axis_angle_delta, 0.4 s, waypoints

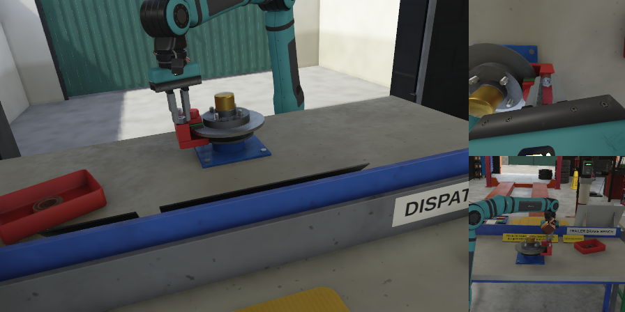R 403 -563 125, 0 0 -100, 5 -100 0, 18. Camera 1168 -785 371, -82 38 -42, 45 89 -8

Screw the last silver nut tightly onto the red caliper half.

position: -0.1 0.0 0.0; rotation: 0.04 0.02 -1.00 1.6; gripper: 2.9
